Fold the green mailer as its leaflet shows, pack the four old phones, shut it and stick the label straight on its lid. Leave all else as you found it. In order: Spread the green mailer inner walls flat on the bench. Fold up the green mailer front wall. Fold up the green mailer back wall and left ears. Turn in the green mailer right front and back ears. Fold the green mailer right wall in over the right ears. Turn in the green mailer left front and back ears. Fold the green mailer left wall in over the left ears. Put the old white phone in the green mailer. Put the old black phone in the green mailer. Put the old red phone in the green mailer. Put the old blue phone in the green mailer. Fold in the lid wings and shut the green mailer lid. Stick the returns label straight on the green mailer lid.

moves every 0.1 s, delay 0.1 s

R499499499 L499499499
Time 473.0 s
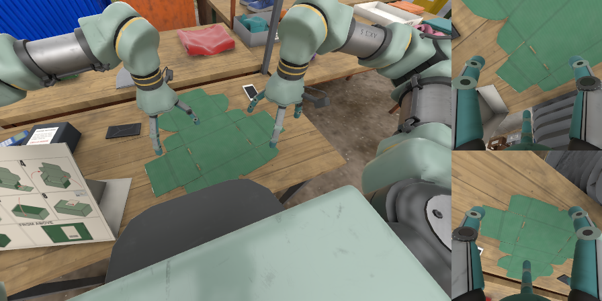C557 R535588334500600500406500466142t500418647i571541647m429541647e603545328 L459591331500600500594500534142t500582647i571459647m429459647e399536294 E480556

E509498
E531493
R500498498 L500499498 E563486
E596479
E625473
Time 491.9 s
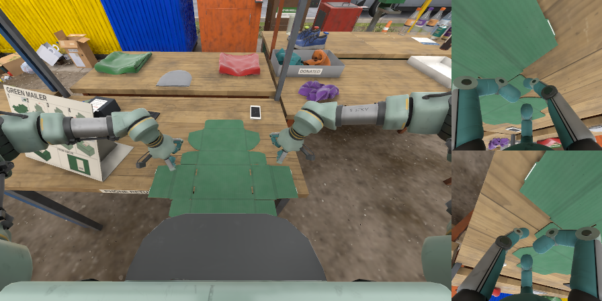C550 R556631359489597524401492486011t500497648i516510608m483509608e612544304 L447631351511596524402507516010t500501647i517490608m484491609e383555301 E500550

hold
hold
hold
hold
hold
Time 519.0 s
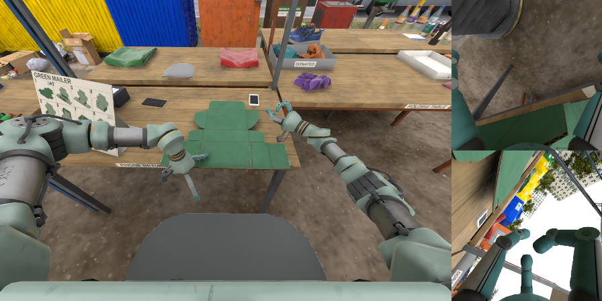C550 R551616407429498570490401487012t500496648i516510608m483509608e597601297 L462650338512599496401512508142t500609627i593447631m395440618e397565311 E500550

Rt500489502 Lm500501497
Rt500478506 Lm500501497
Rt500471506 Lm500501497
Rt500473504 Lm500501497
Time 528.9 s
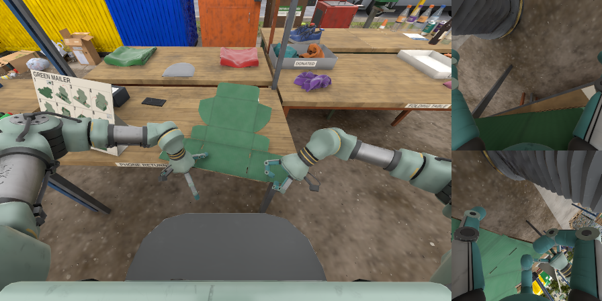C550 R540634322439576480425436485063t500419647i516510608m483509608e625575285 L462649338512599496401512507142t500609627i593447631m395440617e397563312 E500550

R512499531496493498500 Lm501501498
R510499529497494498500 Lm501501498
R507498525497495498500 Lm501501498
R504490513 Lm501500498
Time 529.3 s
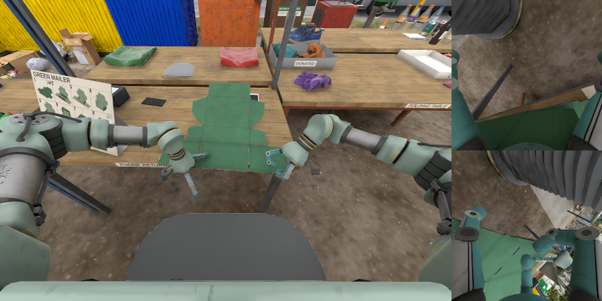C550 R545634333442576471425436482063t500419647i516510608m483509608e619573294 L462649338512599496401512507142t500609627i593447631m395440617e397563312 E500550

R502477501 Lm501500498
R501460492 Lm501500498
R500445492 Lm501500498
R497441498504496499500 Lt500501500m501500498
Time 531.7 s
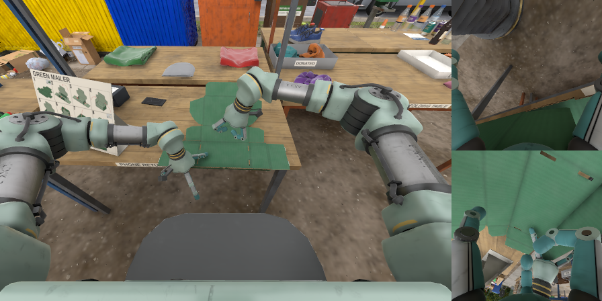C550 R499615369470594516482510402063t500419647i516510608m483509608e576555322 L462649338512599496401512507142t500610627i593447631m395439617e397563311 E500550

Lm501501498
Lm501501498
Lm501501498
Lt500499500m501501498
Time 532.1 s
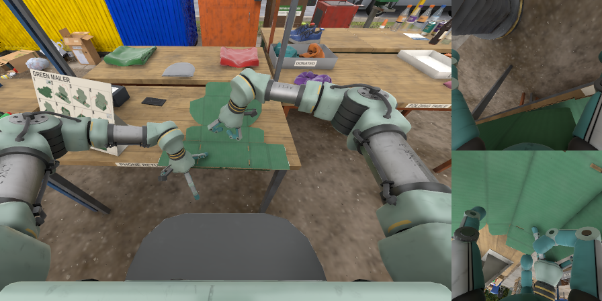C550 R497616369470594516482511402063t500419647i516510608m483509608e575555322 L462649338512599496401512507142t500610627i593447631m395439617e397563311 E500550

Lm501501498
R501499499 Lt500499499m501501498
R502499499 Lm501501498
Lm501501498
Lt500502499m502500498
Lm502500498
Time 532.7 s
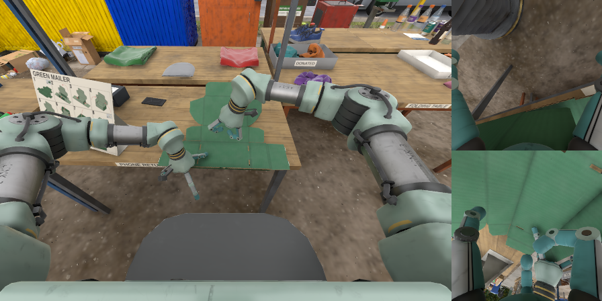C550 R498616369470594516482511402063t500419647i516510608m483509608e575555322 L462649338512599496401512507142t500607627i593447631m395440617e397563311 E500550

Lt500503499m502501498
Rt500523507 Lt500502499m501501498
Rt500561506 Lt500502499m501501498
Rt500568500 Lm501501498
Rt500547495 Lt500501499m501501498
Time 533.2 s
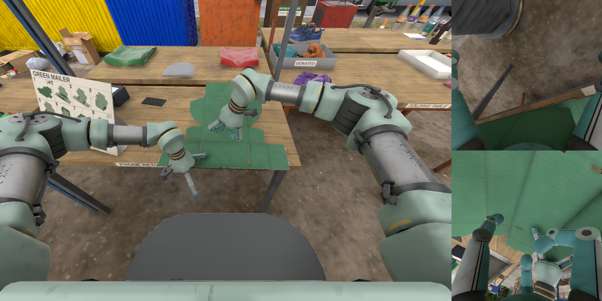C550 R498616369470594516482511402035t500461655i516510608m483509608e575555322 L462649338512599496401512507142t500610627i593447631m395439617e397563311 E500550

Rt500521495 Lm501501498
Rt500511497 Lm501501498
Rt500508497 Lm501501498
Lt500501499m501501498
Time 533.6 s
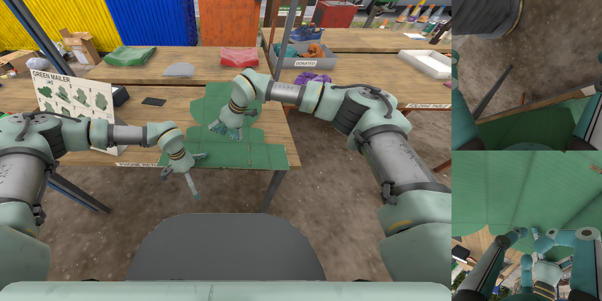C550 R498616369470594516482511402012t500496648i516510608m483509608e575555322 L462649338512599496401512507142t500609627i593447631m395439617e397563311 E500550

Lm502501498
R500503499 Lm502501498
R500518499 Lm502501498
R501535499500501500500 Lm502501498
R501547499500502500500 Lm502501499
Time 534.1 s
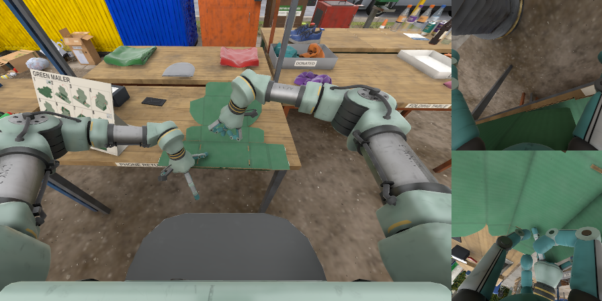C550 R498619370470594516482511402009t500500647i516510608m483509608e575559322 L462649338512599496401512507142t500609627i593447631m395439617e397563311 E500550

R501547500500503500500 Lm502501499
R501540500 Lm502501498
R501532499 L500498497m501501498
R501525499 L500488497t500500498m501501498
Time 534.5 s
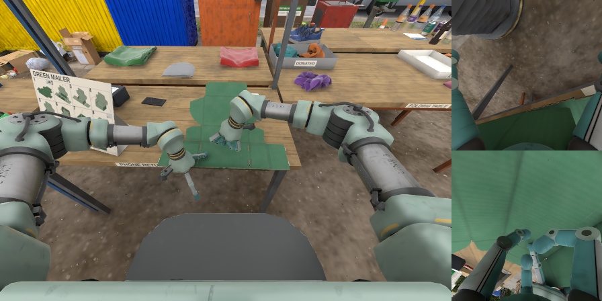C550 R498634370471594517479511403009t500500647i516510608m483509608e574567321 L462649338512599496401512507142t500609627i593447631m395439617e397563311 E500550

R500521498 L500476497m501501498
R500513499 L500464499t500501499m501500497
L499456499t500502499m505503505
L496452499m506503506
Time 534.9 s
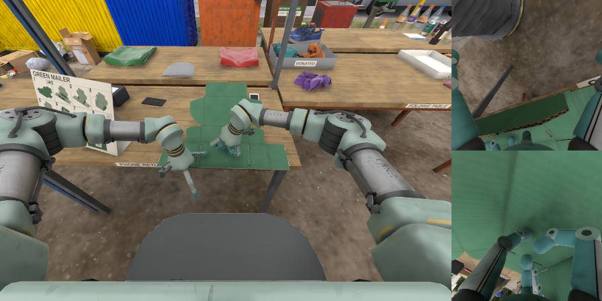C550 R498640371470594518479512403011t500503645i516510608m483509608e573571321 L462642337511599495401511507142t500607627i593447631m397441621e396559312 E500550

Rt500496503 L488451497t500501500m505503505
L472458493e477471483
Rt500495504 L456468487500501499500
Rt500494504 L444484482500505496500m498499497
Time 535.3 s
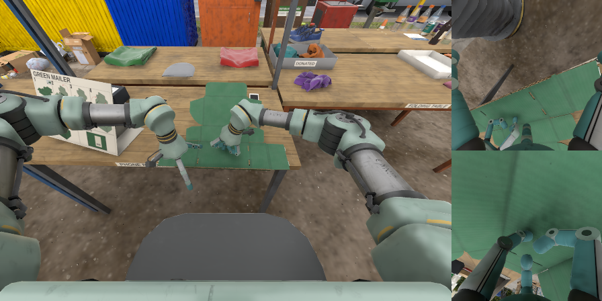C550 R498640371470594518479512403012t500503644i516510608m483509608e572571321 L458626337511599494401511507142t500609627i593447631m407446632e391549309 E500550

Rt500493505 L441498478500510493500
L443513475501516489500
Rt500492505 L446523474501520487500m497498496
Rt500492505 L448529473501522485500
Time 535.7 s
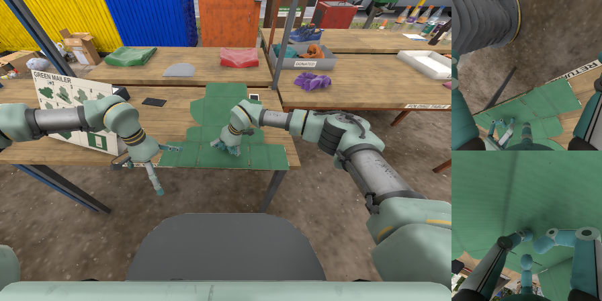C550 R498640371470594518479512403011t500503645i516510608m483509608e573571321 L438624330518598494403519518142t500609627i593447631m408447633e374548292 E500550

Rt500491506 L453528476501520486500
L469518483501514490500
Rt500490506 L486508492
R501511496499500500500
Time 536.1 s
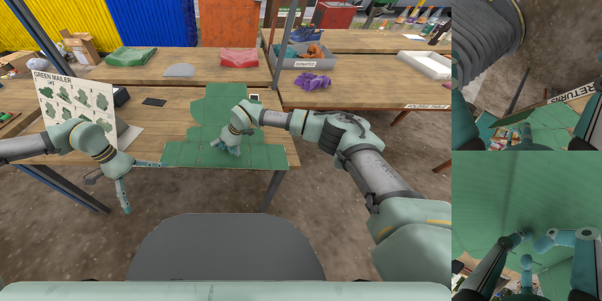C550 R498640371470594518479512403011t500503645i516510608m483509608e573571322 L422633322532594489415534539142t500609627i593447631m408447633e363554275 E500550

R501511496t500489506
hold
Rt500488506
Lt500498504
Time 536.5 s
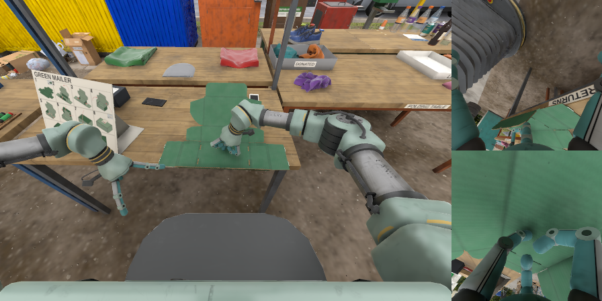C550 R498640371470594518479512403011t500502645i516510608m483509608e573572322 L421634321533594488416535541142t500609627i593447631m408447633e363554275 E500550

Rt500487507 Lt500484513
Lt500481515
Rt500487507 Lt500484511
Lt500479511
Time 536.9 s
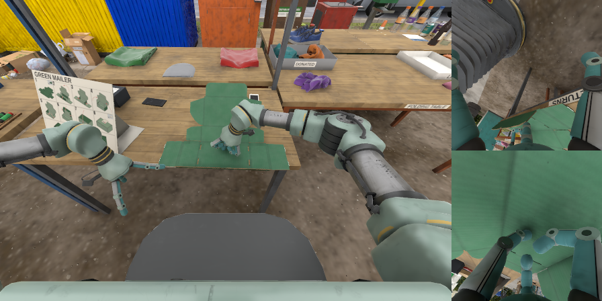C550 R498640371470594518479512403010t500502646i516510608m483509608e573572322 L421634321533594488416534541142t500591642i593447631m408447633e363554275 E500550

Rt500486507 Lt500478510
Lt500477509
Lt500476507
Rt500485507 Lt500472504
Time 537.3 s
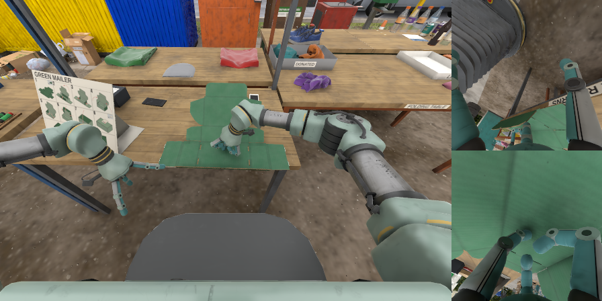C550 R498640371470594518479512403010t500502646i516510608m483509608e573571322 L421634321533594488416534541142t500567653i593447631m408447633e363554275 E500550

Lt500471502
Lt500472499
Lt500473497
Rt500484507 Lt500474494
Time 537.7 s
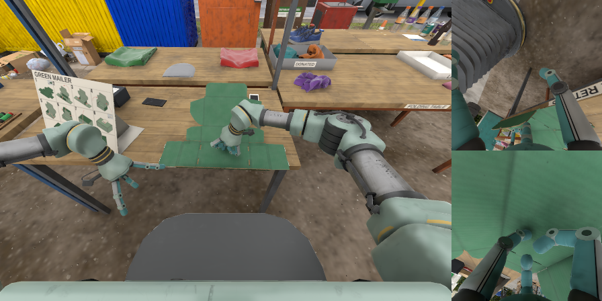C550 R498640371470594518479512403010t500501646i516510608m483509608e573571322 L421634321533594488416534541142t500530656i593447631m408447633e363554275 E500550

Lt500474492
L502502500501500501500t500475489
Rt500484507 L509513499502499504500t500476486
L516525497503499507500t500481486
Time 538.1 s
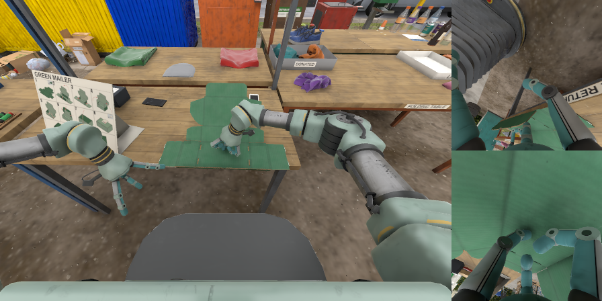C550 R498640371470594518479512403010t500501646i516510608m483509608e573572322 L421634321532594489415534542129t500496645i593447631m408447633e363554275 E500550

Rt500484507 L523531497503499508500t500487486e512508523
L526527499503499506500t500491487
L525515506501499501500t500493487
L522502514499500497500t500494486
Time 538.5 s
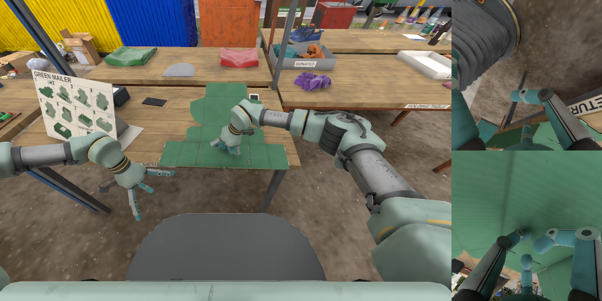C550 R498640371470594518479512403010t500500646i516510608m483509608e573571322 L429644321524597493413525541141t500478626i593447631m408447633e367557282 E500550

L515492525497502493500t500495486
L511488530496504491500t500497486
L511487533495505490500t500498490
L515488532496505491500
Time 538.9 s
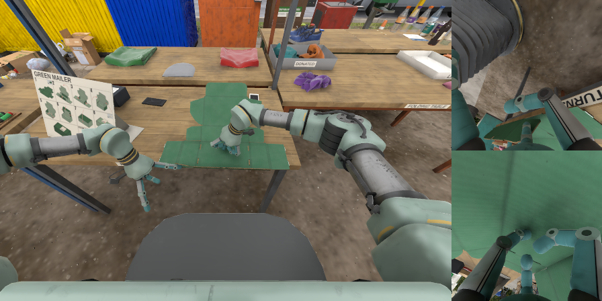C550 R498640371470594518479512403009t500500646i516510608m483509608e573571322 L434642329532594488416534542142t500472608i593447631m409447634e371558288 E500550

Rt500485507 L522488529497505493500
L527490524498505496500t500500501
L532492518499505498500
L532494512500505499500
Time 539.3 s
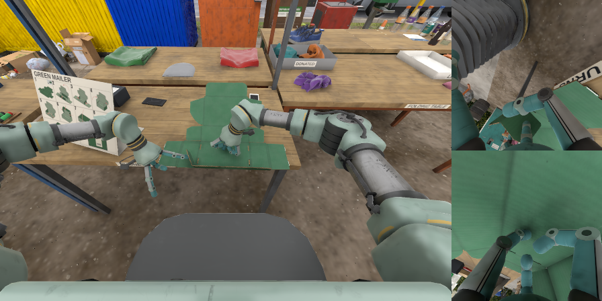C550 R498640371470594518479512403010t500500646i516510608m483509608e573571322 L443638339538591482422542547142t500471606i593447631m410448635e380559299 E500550

L522497505
L506500498500500500500m495497494
L481502493500497501500
L462504489500495501500
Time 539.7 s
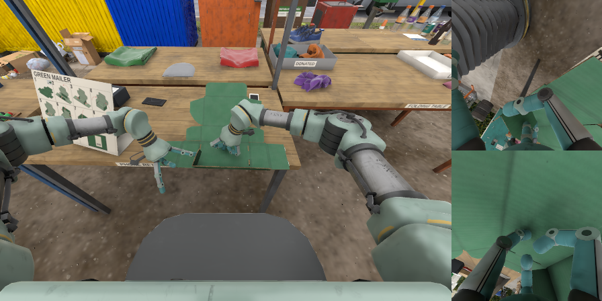C550 R498640371470594518479512403010t500500646i516510608m483509608e573571321 L448638340538590481423542548142t500471606i593447631m409447633e383559302 E500550

L449505484501494502500
L451506482501494502500
L467504486501496502500
Rt500486507 L485502493
